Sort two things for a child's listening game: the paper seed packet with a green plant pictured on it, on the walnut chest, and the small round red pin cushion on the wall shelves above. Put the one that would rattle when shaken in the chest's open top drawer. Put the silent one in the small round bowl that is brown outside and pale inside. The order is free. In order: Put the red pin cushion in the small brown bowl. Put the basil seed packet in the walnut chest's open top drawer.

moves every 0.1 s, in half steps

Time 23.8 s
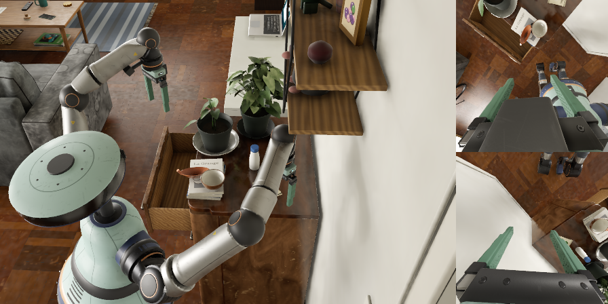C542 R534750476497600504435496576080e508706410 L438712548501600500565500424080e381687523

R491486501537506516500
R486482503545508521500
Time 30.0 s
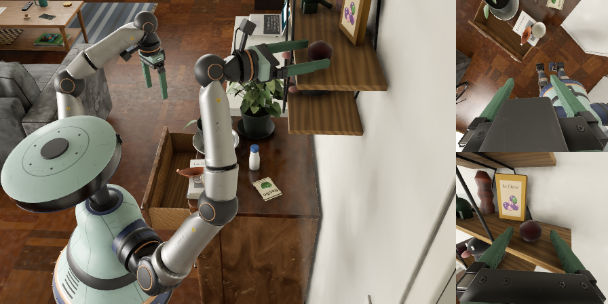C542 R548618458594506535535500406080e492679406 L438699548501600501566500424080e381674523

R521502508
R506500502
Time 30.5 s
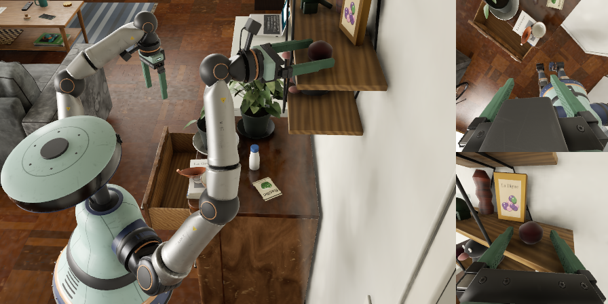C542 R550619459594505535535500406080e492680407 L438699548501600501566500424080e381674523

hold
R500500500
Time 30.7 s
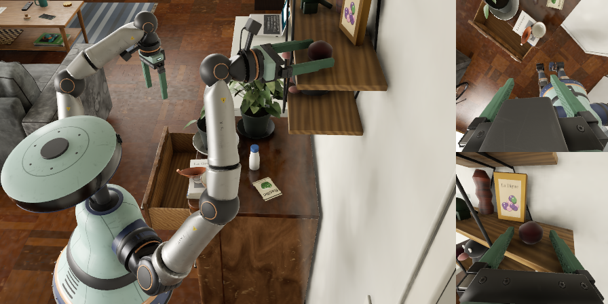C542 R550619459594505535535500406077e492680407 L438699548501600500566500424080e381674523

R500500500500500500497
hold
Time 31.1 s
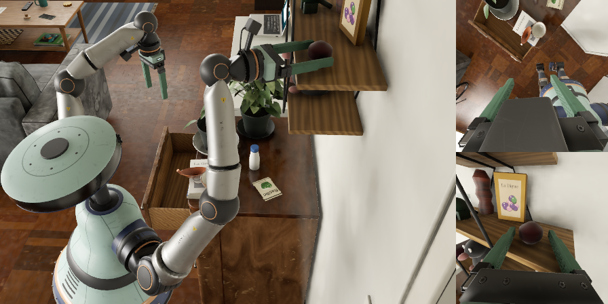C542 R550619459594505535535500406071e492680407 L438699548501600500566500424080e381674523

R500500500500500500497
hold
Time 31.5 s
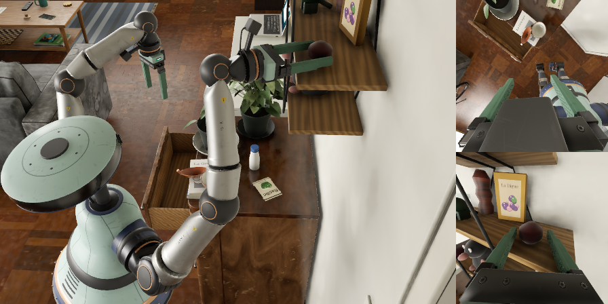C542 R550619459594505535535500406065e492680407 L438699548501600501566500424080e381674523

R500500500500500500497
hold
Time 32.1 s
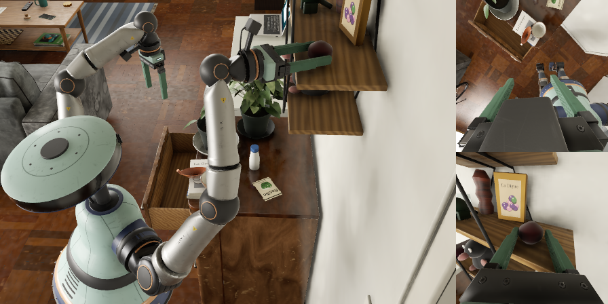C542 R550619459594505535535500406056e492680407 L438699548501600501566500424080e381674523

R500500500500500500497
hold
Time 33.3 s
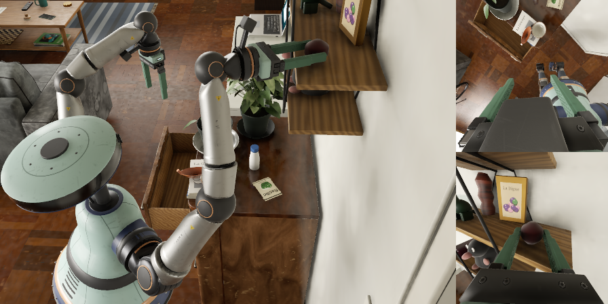C542 R547617458594505535535500406048e490678408 L438699548501600500566500424080e381674523

hold
R501500503500500500497
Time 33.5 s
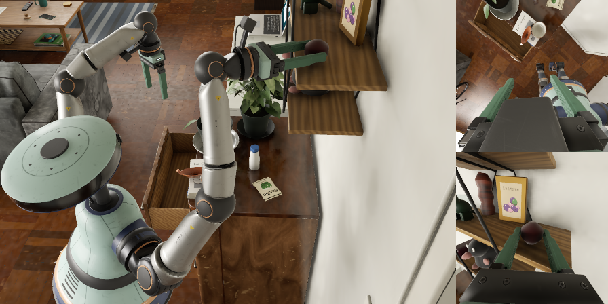C542 R548617458594506535535500406047e490678408 L438699548501600501566500424080e381674523

R499500502
hold
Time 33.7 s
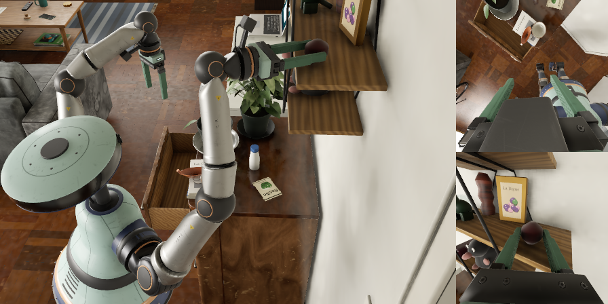C542 R547617458594505535535500406046e490678408 L438699548501600500566500424080e381674523

hold
R475500493500500500497
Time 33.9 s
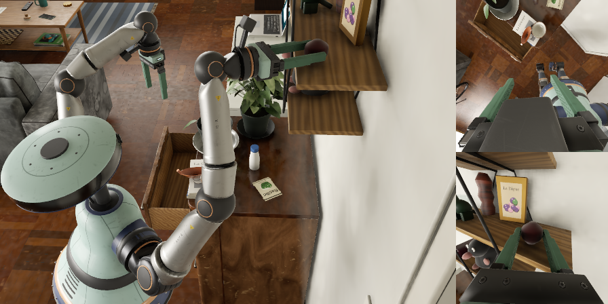C542 R547617458594506535535500406046e490678408 L438699548501600501566500424080e381674523

R444498483
R421496477e483490470
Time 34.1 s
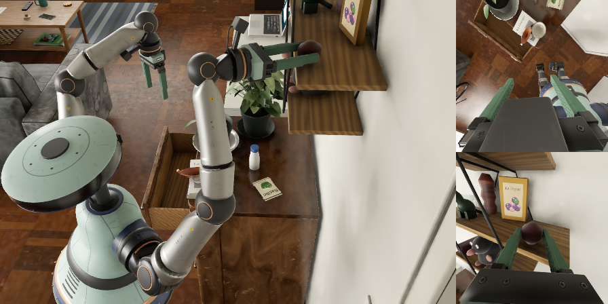C542 R542617457594505535535500406045e490678406 L438699548501600500565500424080e381674523

R411498475e475486471
R409500474
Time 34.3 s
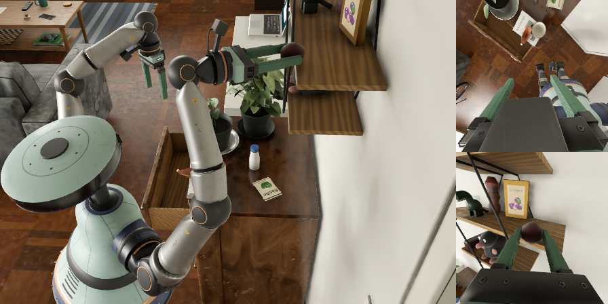C542 R532616454594505535535500406044e487676402 L438699548501600500566500424080e381674523

R415506483499498502497
R430530510495492507500
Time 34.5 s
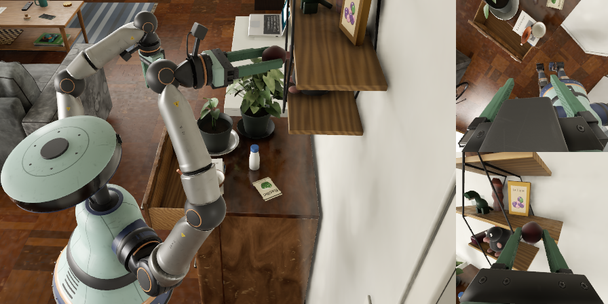C542 R525617452594505535535500406044e485675400 L438699548501600500566500424080e381674523

R448560540490486509500
R467584565487480512500 L502500501
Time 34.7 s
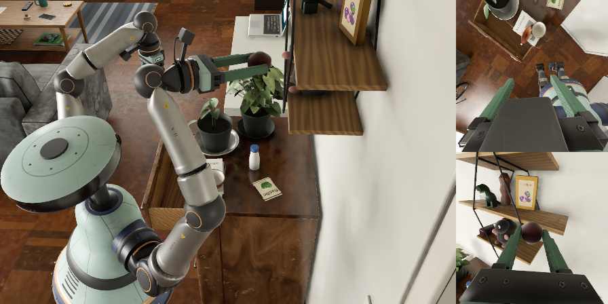C542 R517621454592508538539499408044e486676400 L438699548501600501566500424080e381674523

R477598579484476515500
R475604583480474518500
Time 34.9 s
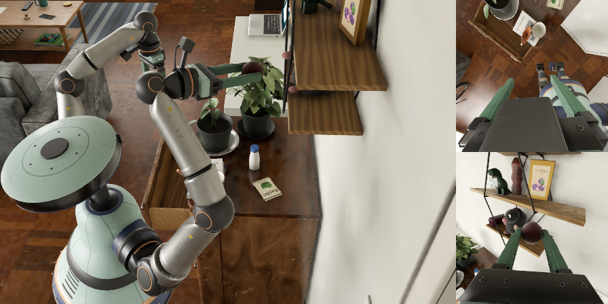C542 R513634464587517547548495412043e491679402 L438699548501600500566500424080e381674523

R473606582478474517500e533520521
R474606580478476517500
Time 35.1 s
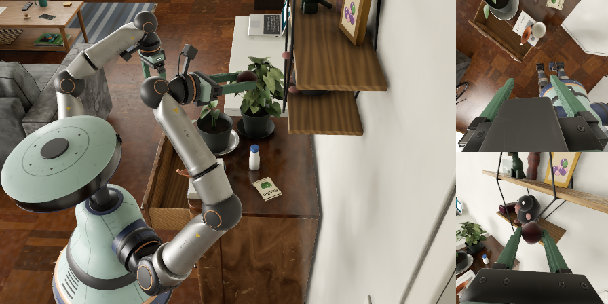C542 R510645473581526553557492418043e495681404 L438699548501600500565500424080e381674523

R473608577478476519500e526520521
R473608577478474519500e521516519
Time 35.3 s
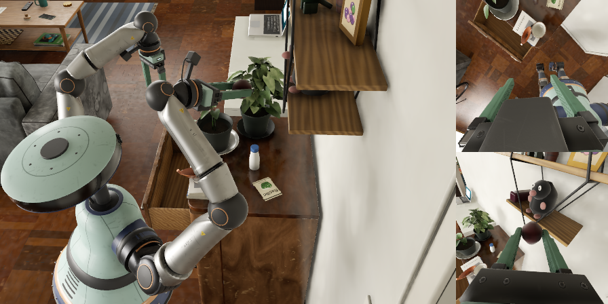C542 R507657482573536558565489424043e498683407 L438699548501600501565500424080e381674523

R473608577478476517500e524520528
R471608577478476517500e526524540
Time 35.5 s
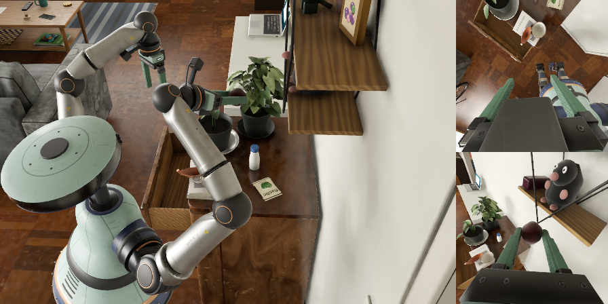C542 R504669490565545561572488432043e500685410 L438699548501600501565500424080e381674523

R472608575478476517500
R472608573477478517500
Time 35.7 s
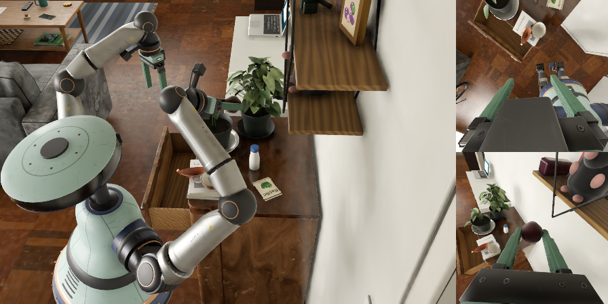C542 R502678496559552562577487437043e503688415 L438699548501600501565500424080e381674523

R472606573477480515500
R472606573479480516500
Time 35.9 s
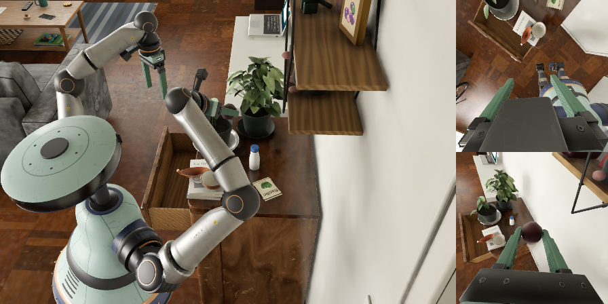C542 R498693506548563561584487447043e505692421 L438699548501600501566500424080e381674523

R472604573481482516500e509534555
R474606574480482514500e504534557
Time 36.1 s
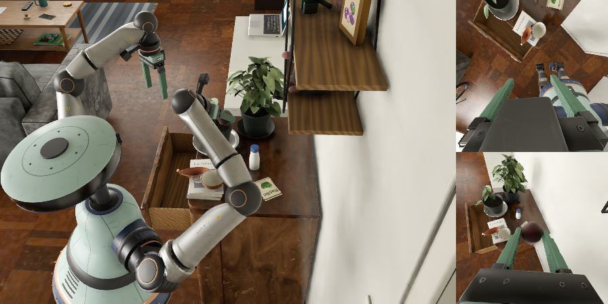C542 R495705515540570559588489454043e506696427 L438699548501600501566500424080e381674523

R475602572481482512500
R472604573482484513500
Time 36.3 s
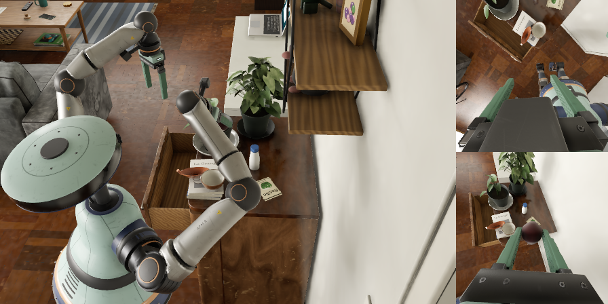C542 R493714521535575556591489459043e506700434 L438699548501600501566500424080e381674523

R475602572482486513500
R475604572482486513500
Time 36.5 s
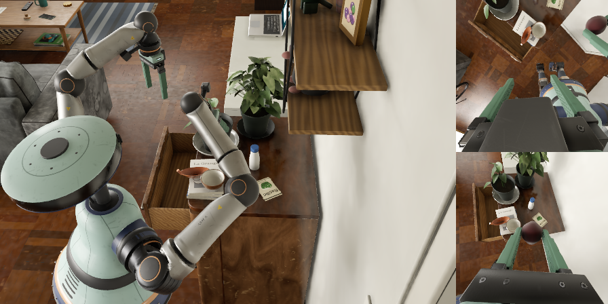C542 R489728531526582551594491466043e505705442 L438699548501600501566500424080e381674523

R474602574485486511500
R474602574486486510500
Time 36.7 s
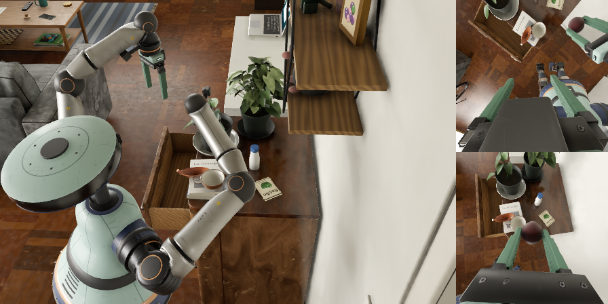C542 R487737537521585548595493471043e503711450 L438699548501600501566500424080e381674523

R476602574486488510500
R476602574486490510500
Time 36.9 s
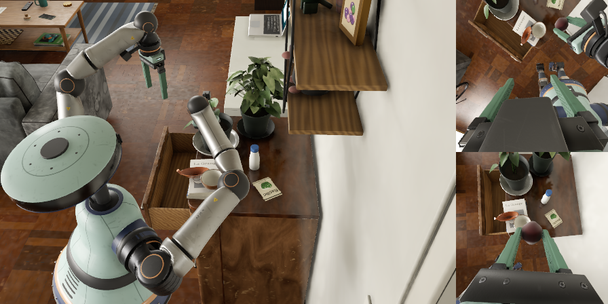C542 R483751547514589543597496477043e499717457 L438699548501600501566500424080e381674523

R477602573486490508500
R481598561491492507500
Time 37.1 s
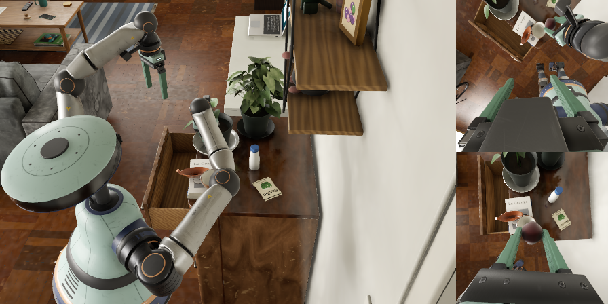C542 R481762555509592538598498481043e492723465 L438699548501600501566500424080e381674523

R486596548493494506500
R494576528497496501500
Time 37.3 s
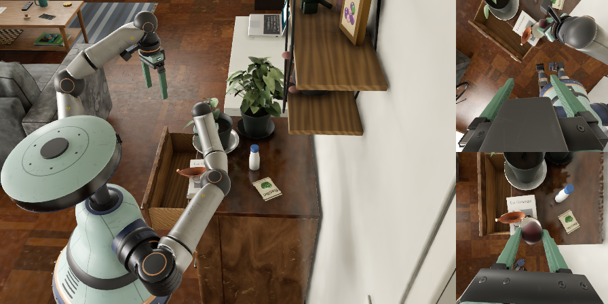C542 R479773560505594535599501483043e486729470 L438699548501600501566500424080e381674523

R498554510
R502528501
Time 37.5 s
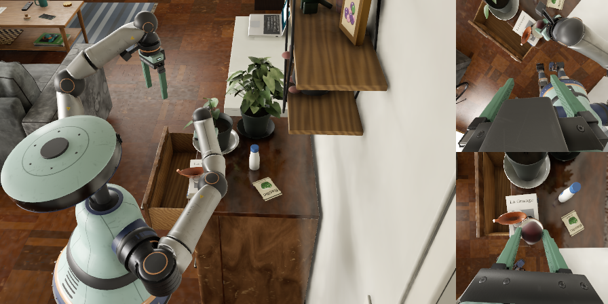C542 R478780562505594535599500484043e485733471 L438699548501600501566500424080e381674523

R503510499500500500500
hold
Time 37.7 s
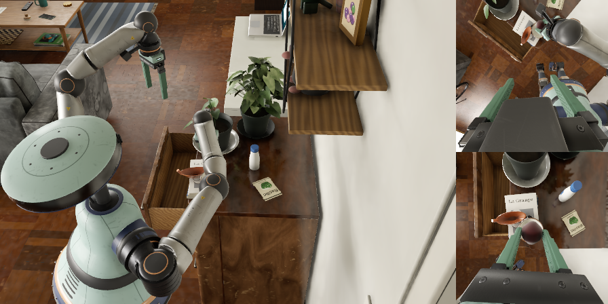C542 R479781561506594535599500484043e485733471 L438699548501600501566500424080e381674523

hold
hold
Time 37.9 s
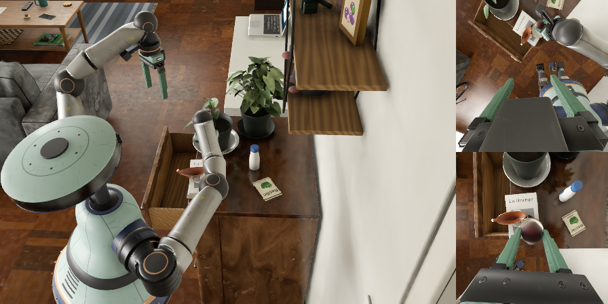C542 R479781562505594534599500484043e485733471 L438699548501600501566500424080e381674523

R502508501e500504500 L500510500e500510500
R502524501e500520500 L500526500e500526500
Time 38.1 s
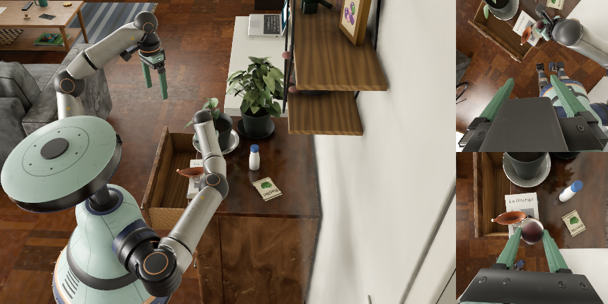C542 R479782562505594535599500484043e485734471 L438700548501600501565500424080e381675524

R500540500e501536498 L500540500e497538501
R500548500e503544499 L500548500e495542502
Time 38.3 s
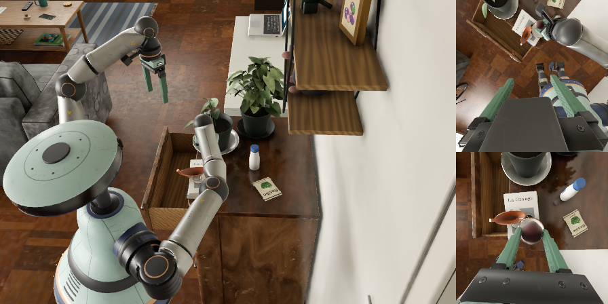C542 R479786562505594535599500484043e485738471 L438705548501600500565500424080e381679524

R500548500e503546499 L500550500e495542502
R500544500e502544501 L500544500e498542499
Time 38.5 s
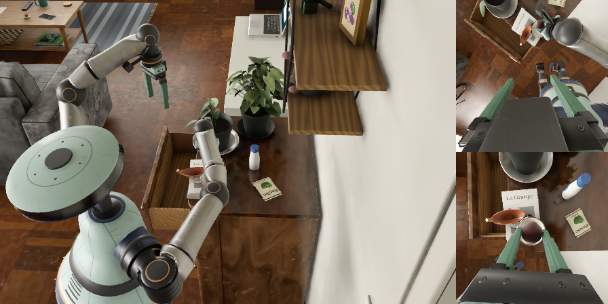C542 R479792562506594535599500484043e486743471 L438710548501600501565500424080e380684524

R500538500e500538500 L500536500e503540499
R500524500e498530499 L500524500e510536497
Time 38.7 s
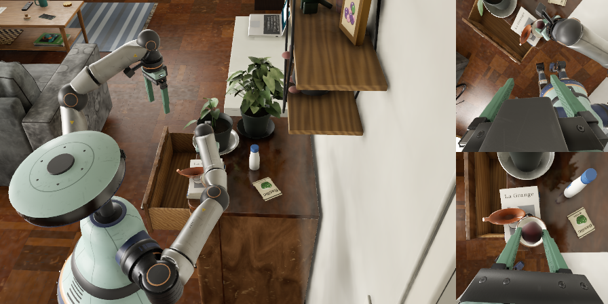C542 R479796562505594535599500484043e486747471 L438714548501600501566500424080e380688524

hold
hold
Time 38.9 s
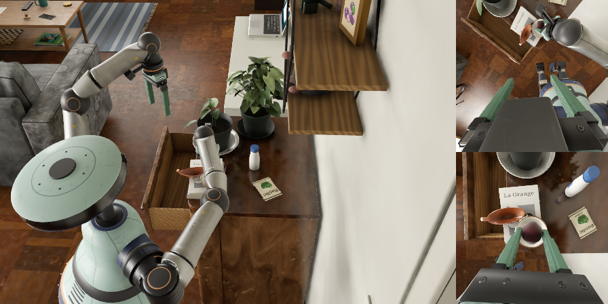C542 R479797562505594535599500484043e485749471 L438716548501600500566500424080e381691523

hold
hold
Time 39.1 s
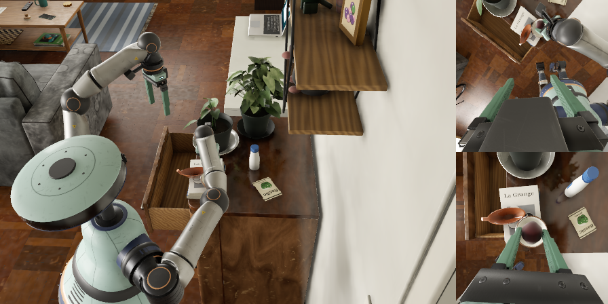C542 R479797562505594535599500484043e485749471 L438716548501600500565500424080e381691523

hold
R501522498
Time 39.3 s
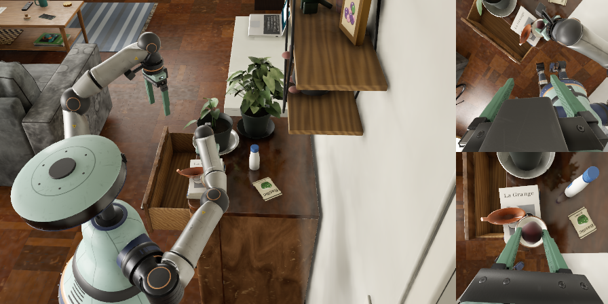C542 R479797562505594535599500484043e485749471 L438716548501600500566500424080e381691523

R500544494
R502554494
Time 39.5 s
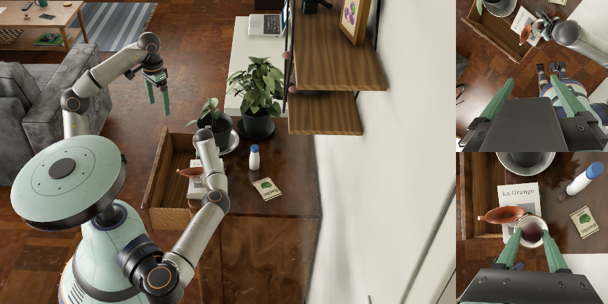C542 R479802561505594534599500484043e487752470 L438716548501600501566500424080e381691523

R501552496
R501544496
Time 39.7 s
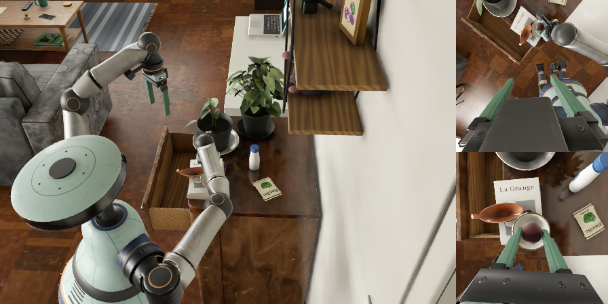C542 R479808560505594534599500484043e488755470 L438716548501600501566500424080e381691523

R501534498
R500528500
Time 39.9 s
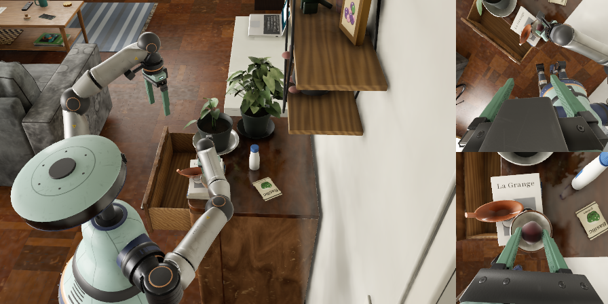C542 R479812560505594534599500484043e489757470 L438716548501600501566500424080e381691523

R500524500
R500516500
